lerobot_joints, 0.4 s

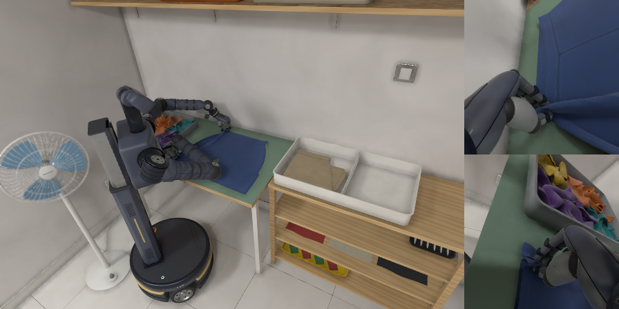R joints 57 -10 -92 107 55 -64 7, 184 236 776, -1 3 -100, -30 95 3, 3, tips 14 35 123, 21 52 125, 5 53 126, -13 48 122, -28 49 110. L joints 64 66 -75 83 96 -45 -24, 590 377 777, 1 -2 -100, -84 55 -2, 4, tips 17 -31 124, 21 -49 125, 4 -51 126, -13 -48 122, -28 -49 109. Torso joints 585. Base. Camera 107 -1300 1880, 23 77 -60, 93 -35 -9
{"right_j1.pos": 57.3, "right_j2.pos": -9.7, "right_j3.pos": -92.2, "right_j4.pos": 107.3, "right_j5.pos": 54.9, "right_j6.pos": -63.8, "right_j7.pos": 7.4, "right_grip.pos": 3, "right_thumb_x.pos": 14.2, "right_thumb_y.pos": 35.1, "right_thumb_z.pos": 123.4, "right_index_x.pos": 21.5, "right_index_y.pos": 52.1, "right_index_z.pos": 125.2, "right_middle_x.pos": 4.5, "right_middle_y.pos": 53.0, "right_middle_z.pos": 125.6, "right_ring_x.pos": -13.0, "right_ring_y.pos": 47.8, "right_ring_z.pos": 121.5, "right_little_x.pos": -27.7, "right_little_y.pos": 49.1, "right_little_z.pos": 109.5, "left_j1.pos": 64.4, "left_j2.pos": 65.7, "left_j3.pos": -74.9, "left_j4.pos": 82.9, "left_j5.pos": 95.6, "left_j6.pos": -44.5, "left_j7.pos": -23.7, "left_grip.pos": 4, "left_thumb_x.pos": 16.6, "left_thumb_y.pos": -31.1, "left_thumb_z.pos": 124.4, "left_index_x.pos": 20.6, "left_index_y.pos": -49.3, "left_index_z.pos": 124.9, "left_middle_x.pos": 3.8, "left_middle_y.pos": -50.6, "left_middle_z.pos": 125.6, "left_ring_x.pos": -12.8, "left_ring_y.pos": -47.6, "left_ring_z.pos": 121.8, "left_little_x.pos": -28.0, "left_little_y.pos": -48.7, "left_little_z.pos": 109.3, "t1.pos": 585.3, "forward.pos": 0.0, "left.pos": 0.0, "turn_left.pos": 0.0}

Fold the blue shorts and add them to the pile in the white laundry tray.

{"right_j1.pos": 57.6, "right_j2.pos": -9.7, "right_j3.pos": -92.1, "right_j4.pos": 107.6, "right_j5.pos": 54.7, "right_j6.pos": -64.6, "right_j7.pos": 8.3, "right_grip.pos": 0, "right_thumb_x.pos": 16.2, "right_thumb_y.pos": 46.9, "right_thumb_z.pos": 119.6, "right_index_x.pos": 20.5, "right_index_y.pos": 44.3, "right_index_z.pos": 122.1, "right_middle_x.pos": 4.2, "right_middle_y.pos": 48.5, "right_middle_z.pos": 122.9, "right_ring_x.pos": -12.8, "right_ring_y.pos": 46.9, "right_ring_z.pos": 121.2, "right_little_x.pos": -27.6, "right_little_y.pos": 49.0, "right_little_z.pos": 109.5, "left_j1.pos": 64.7, "left_j2.pos": 65.6, "left_j3.pos": -74.8, "left_j4.pos": 82.9, "left_j5.pos": 95.5, "left_j6.pos": -44.8, "left_j7.pos": -23.5, "left_grip.pos": 0, "left_thumb_x.pos": 16.6, "left_thumb_y.pos": -47.2, "left_thumb_z.pos": 120.3, "left_index_x.pos": 20.2, "left_index_y.pos": -41.0, "left_index_z.pos": 122.1, "left_middle_x.pos": 4.0, "left_middle_y.pos": -43.4, "left_middle_z.pos": 123.6, "left_ring_x.pos": -12.5, "left_ring_y.pos": -47.8, "left_ring_z.pos": 122.1, "left_little_x.pos": -27.9, "left_little_y.pos": -49.1, "left_little_z.pos": 109.4, "t1.pos": 585.0, "forward.pos": 0.0, "left.pos": 0.0, "turn_left.pos": 0.0}
